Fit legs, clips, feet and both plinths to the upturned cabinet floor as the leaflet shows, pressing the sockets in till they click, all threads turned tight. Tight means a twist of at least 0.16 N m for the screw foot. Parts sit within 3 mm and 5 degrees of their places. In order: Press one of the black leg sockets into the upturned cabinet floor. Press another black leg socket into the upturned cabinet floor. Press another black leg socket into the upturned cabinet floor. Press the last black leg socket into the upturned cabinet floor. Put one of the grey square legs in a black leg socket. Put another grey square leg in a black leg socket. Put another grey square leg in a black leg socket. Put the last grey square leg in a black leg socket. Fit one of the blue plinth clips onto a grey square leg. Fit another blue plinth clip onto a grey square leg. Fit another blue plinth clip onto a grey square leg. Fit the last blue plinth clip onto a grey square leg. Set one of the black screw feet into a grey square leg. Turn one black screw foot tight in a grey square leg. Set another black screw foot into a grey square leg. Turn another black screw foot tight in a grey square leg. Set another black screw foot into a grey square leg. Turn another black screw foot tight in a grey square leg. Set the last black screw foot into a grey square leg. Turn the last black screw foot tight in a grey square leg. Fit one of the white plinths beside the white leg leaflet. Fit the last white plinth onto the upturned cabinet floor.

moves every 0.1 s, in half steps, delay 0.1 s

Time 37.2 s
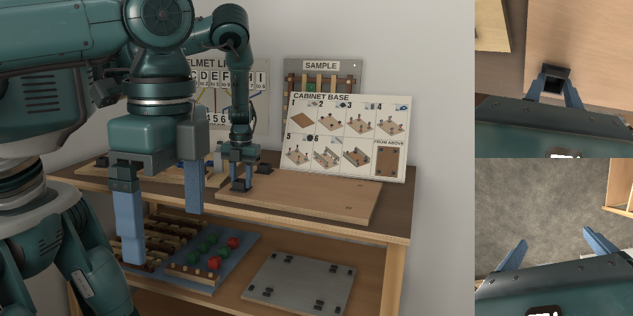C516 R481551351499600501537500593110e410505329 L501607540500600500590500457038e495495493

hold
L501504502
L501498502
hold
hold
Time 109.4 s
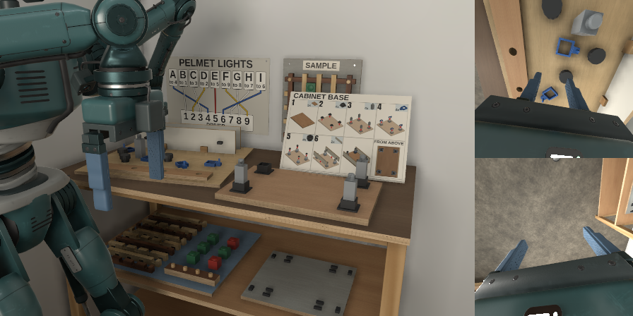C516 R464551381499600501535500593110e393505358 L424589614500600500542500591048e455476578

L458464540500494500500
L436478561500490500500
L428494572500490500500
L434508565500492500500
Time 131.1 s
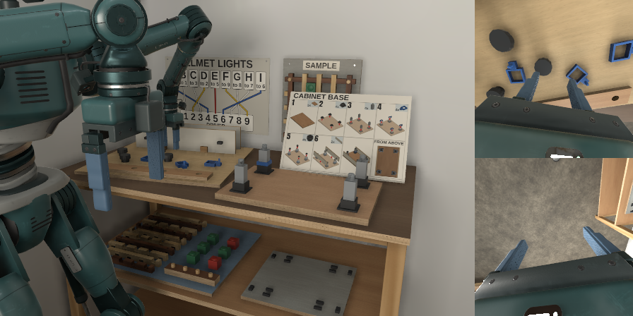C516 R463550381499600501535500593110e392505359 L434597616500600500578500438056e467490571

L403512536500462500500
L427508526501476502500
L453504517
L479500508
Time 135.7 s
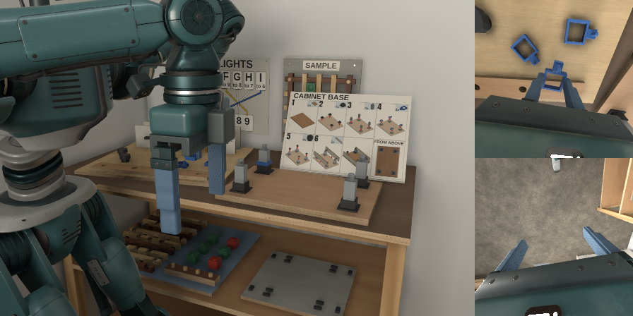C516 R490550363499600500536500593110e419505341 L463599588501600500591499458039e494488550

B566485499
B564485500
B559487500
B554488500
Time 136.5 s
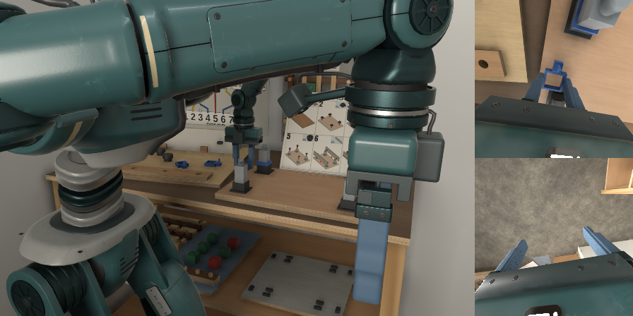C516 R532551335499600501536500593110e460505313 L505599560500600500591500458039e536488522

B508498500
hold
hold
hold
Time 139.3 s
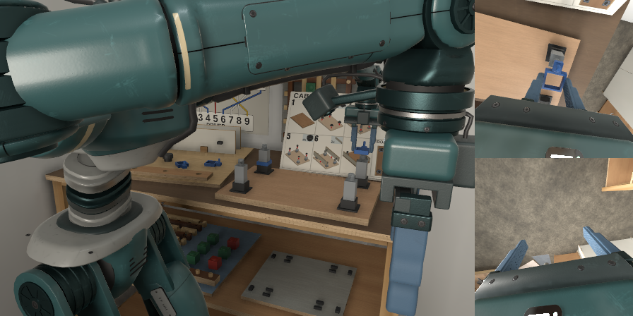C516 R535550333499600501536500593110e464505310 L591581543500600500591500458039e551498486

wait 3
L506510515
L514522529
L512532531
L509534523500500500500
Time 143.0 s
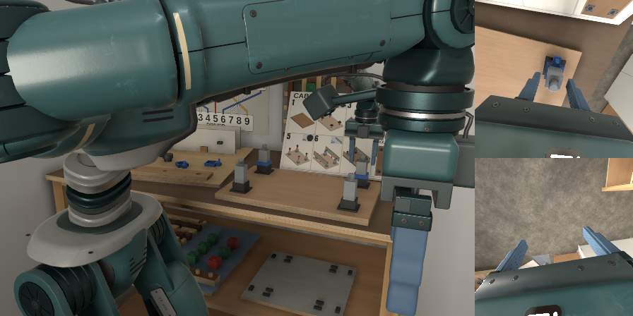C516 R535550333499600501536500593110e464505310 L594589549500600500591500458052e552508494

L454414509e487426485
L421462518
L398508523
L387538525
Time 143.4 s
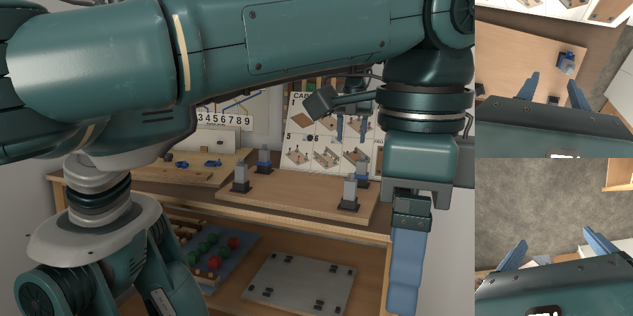C516 R535551333499600501536500593110e464505310 L582576552501600500591499458056e549494490

L388546522
L394546521
L404542521
L425534515
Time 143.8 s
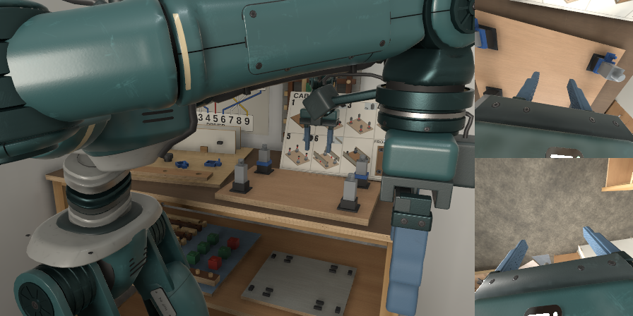C516 R535550333499600501536500593110e464505310 L558585557501600500590500457056e548490493

L448524510
L474512504
hold
hold
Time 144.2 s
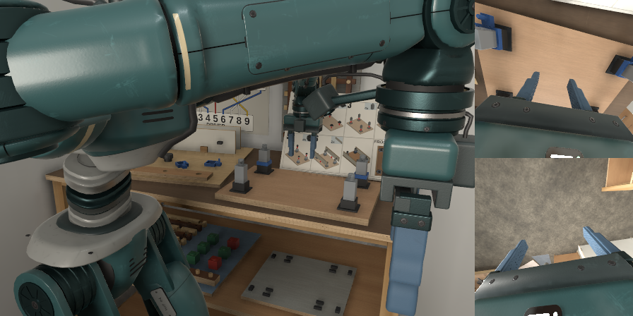C516 R535550333499600501536500593110e464505310 L549590558500600500590500457056e547490498

L500500500
hold
hold
L498500501
L500500503
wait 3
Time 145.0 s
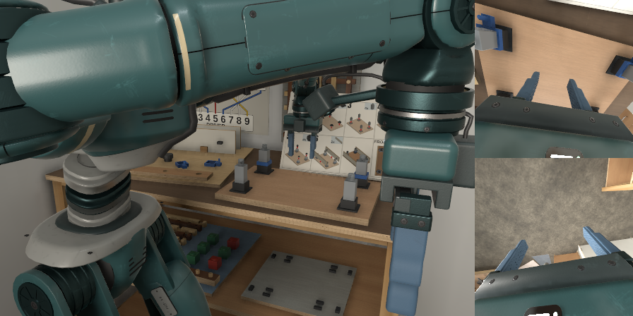C516 R535550333499600501536500593110e464505310 L549590559500600500591500457056e547490499

B496500500
B485501500
B470502500
B456502501
B446503501
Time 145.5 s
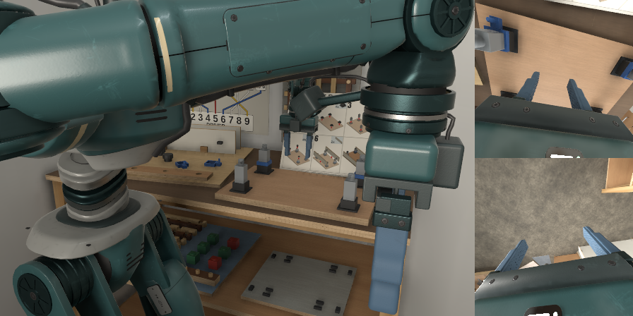C516 R531551335499600501536500593110e459505313 L544590561500600500591500458056e542490501

B443503501
B443503500
B449503500
B458502500
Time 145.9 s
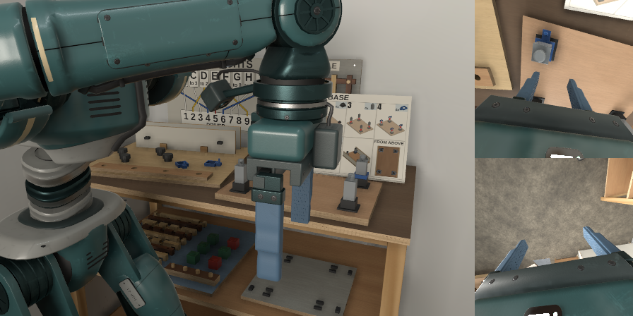C516 R509550345499600500536500593110e438505323 L522590571500600500591500458056e520490511

B472501501
B488501500
hold
hold
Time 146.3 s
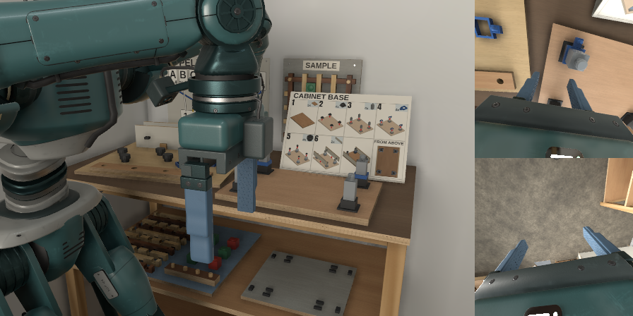C516 R496550351500600500536500593110e426505328 L509589577501600500591499458056e508490517

hold
hold
hold
hold
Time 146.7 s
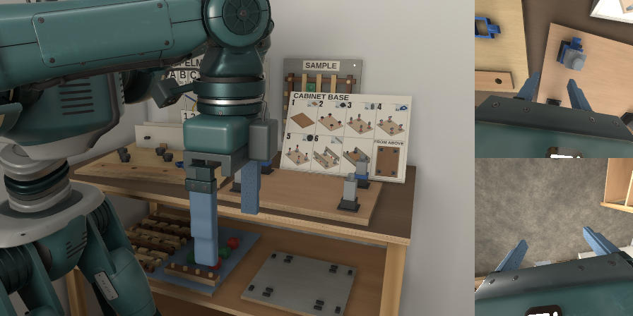C516 R497550350499600501536500593110e426505328 L510590576500600500591500458056e509490516

L480504510500498500500
L455506520500492500500
L430510533500476500500
L412514542500464500500
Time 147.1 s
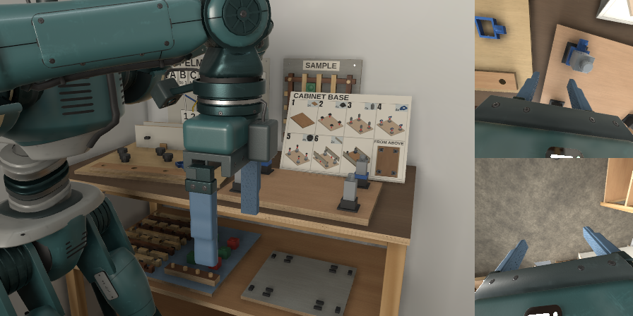C516 R497551350499600501536500593110e426505328 L506590578500600500592500460056e508490519

L398518547500456500500
L396518548500454500500
L395516549500452500500
L393516550500452500500
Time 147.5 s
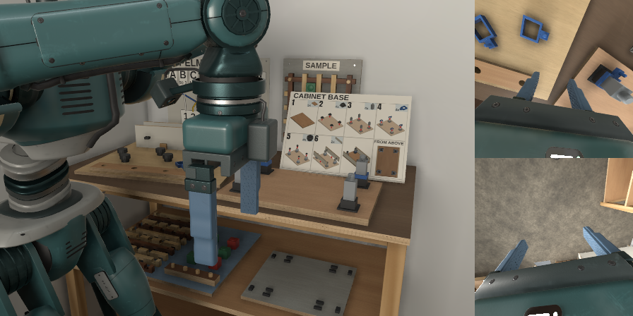C516 R497550350499600501536500593110e426505328 L485594588500600500599500489056e505492533

L393516550501452502500
L395518549501452502500
L403516543500458500500
L415512539500466500500
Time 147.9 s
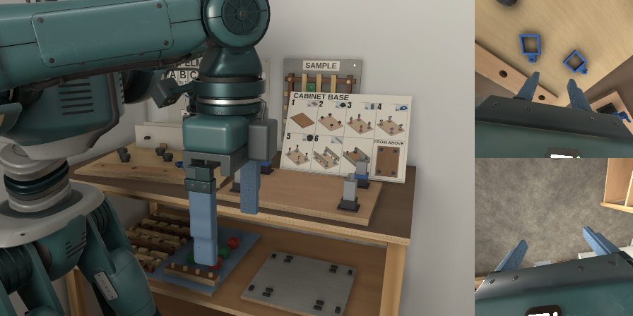C516 R497550350499600501536500593110e426505328 L463598599500600500597500525056e497498550

L436510531501480502500
L460506519501492502500
L481502509
L494500502
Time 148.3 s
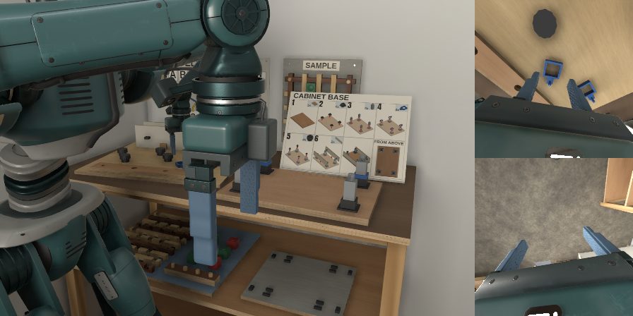C516 R497550350499600501536500593110e426505328 L449600605500600500591500541056e490502559

hold
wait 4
L502500499
hold
hold
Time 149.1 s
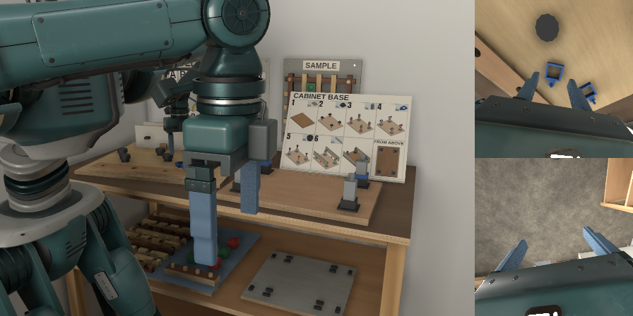C516 R497550350499600501536500593110e426505328 L448600605499600500591500541056e490502560

hold
L500524500500498497500
L500546500
L500552500500498500500
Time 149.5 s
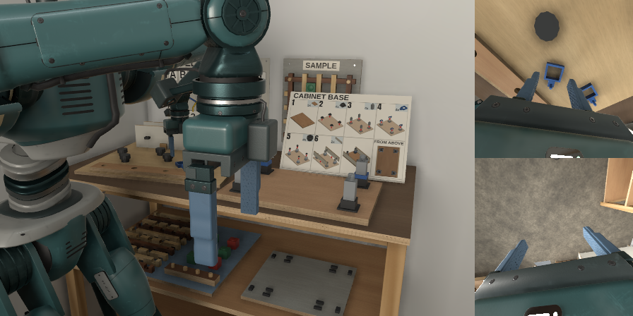C516 R497551350499600501536500593110e426505328 L448603605501600500591499541056e489503560

L500542500
L500524500
hold
hold
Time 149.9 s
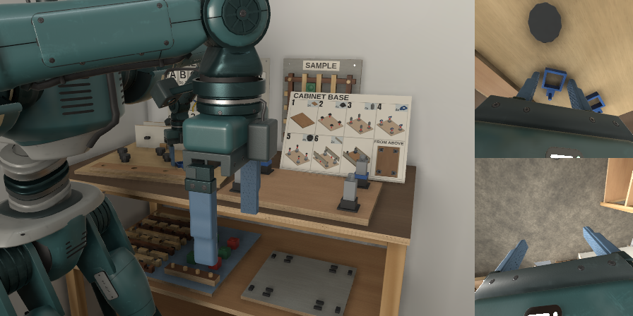C516 R497550350499600501536500593110e426505328 L448610605500600500591500542056e486505564

L500498500500500500474
hold
hold
hold
hold
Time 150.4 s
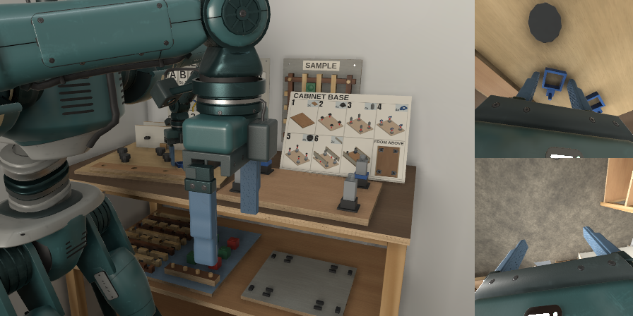C516 R497550350499600501536500593110e426505328 L448610605500600500591500542054e486505564

hold
hold
hold
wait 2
L507484490
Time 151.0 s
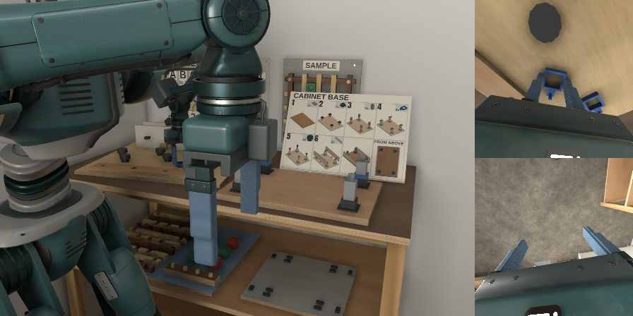C516 R497550350499600501536500593110e426505328 L448610605500600500591500542039e486505564

L518466474500504500500
L535454450500514500500
L550452429500524500500
L561454417500530500500
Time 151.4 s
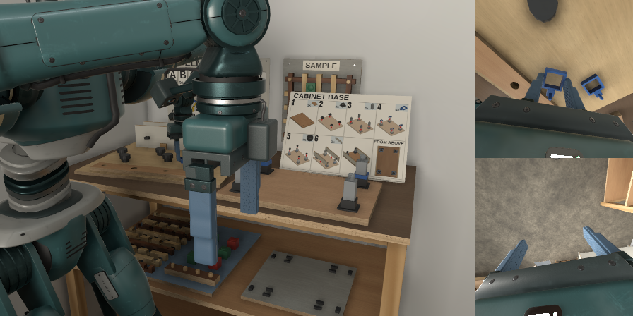C516 R497550350499600500536500593110e426505328 L454603598500600501593500536039e491501558

L564456411498534501500
L566458407497534500500
L568460406497536500500
L566460407500536500500
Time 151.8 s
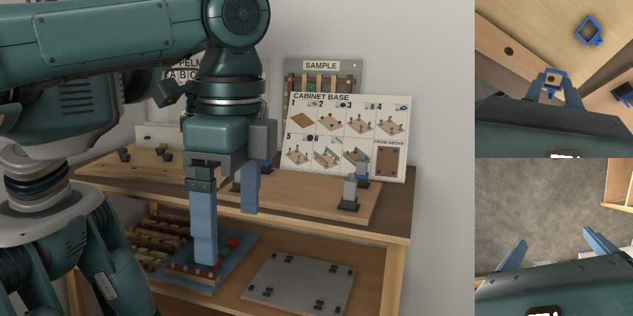C516 R497550350499600500536500593110e426505328 L467593579500600500599500512039e501489538

L565460409500536500500
L565458406497536500500
L566458407497536500500
L566462407498534501500
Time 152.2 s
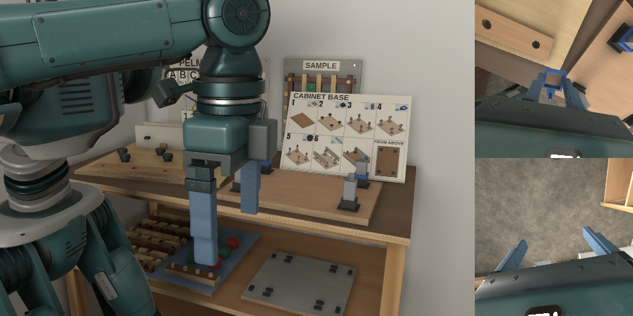C516 R497550350499600500536500593110e426505328 L481584559500600500599500485039e504479513

L566466407500534500500
L563476413499530498500
L555490423497524500500
L538508447498514501500
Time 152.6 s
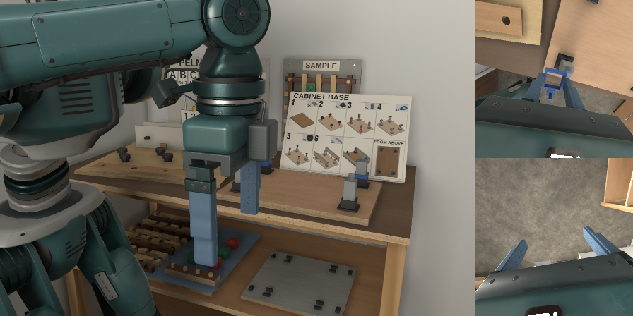C516 R497551350499600501536500593110e426505328 L495578540500600500592500462039e498473486

L522520472
L507516490
hold
L500500500
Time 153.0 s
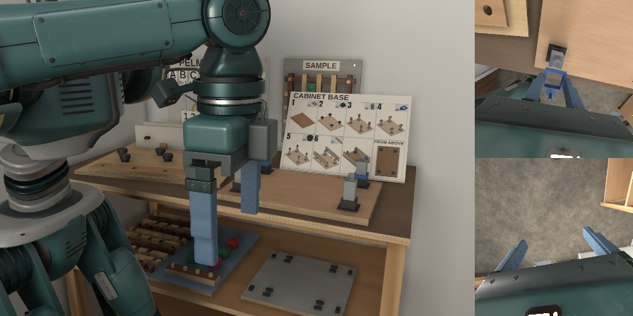C516 R497550350499600500536500593110e426505328 L499581534500600500591500458039e497475479

hold
hold
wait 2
L506510515500502500500
L513520528
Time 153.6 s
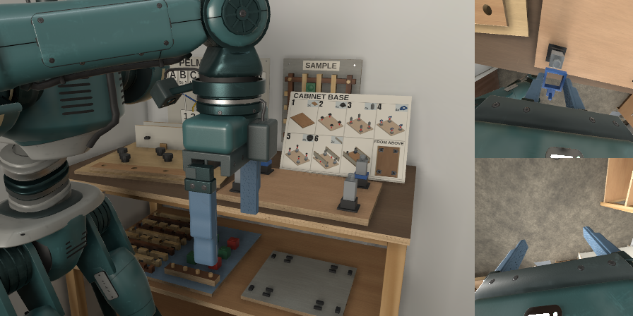C516 R497550350499600501536500593110e426505328 L499581534500600500591500458039e497475479

L514530529
L511532522
L505526511e513512525
L502518503e507504517
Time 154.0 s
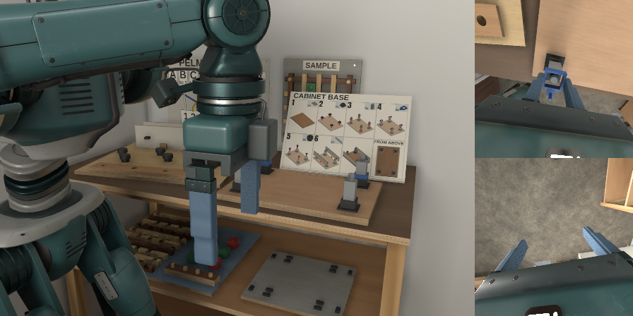C516 R497550350499600501536500593110e426505328 L501587540500600500591500458039e502480485

L500514500e506506508
L500512500
L500508500
hold
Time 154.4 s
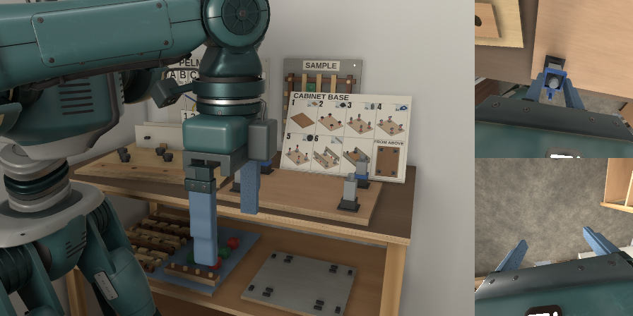C516 R497550350499600501536500593110e426505328 L502590540500600500591500458039e504481488

hold
L500518500
L500534500
L500542500
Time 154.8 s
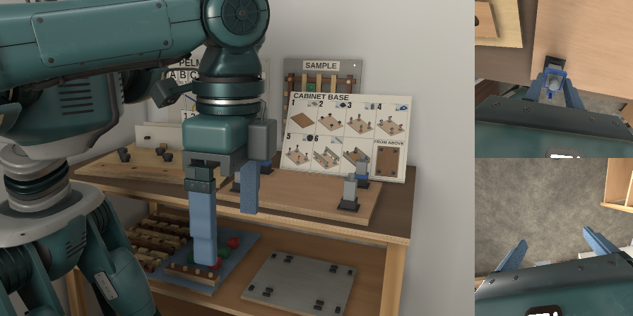C516 R497550350499600501536500593110e426505328 L501593540500600500591500458039e504482488

L500540500
L500536500
L500530500
L500518500
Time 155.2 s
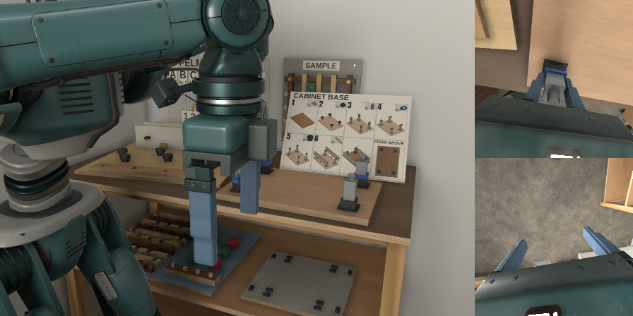C516 R497550350499600501536500593110e426505328 L501601540500600500591500458039e508488491

hold
hold
hold
L500504500500500500513
L500502500
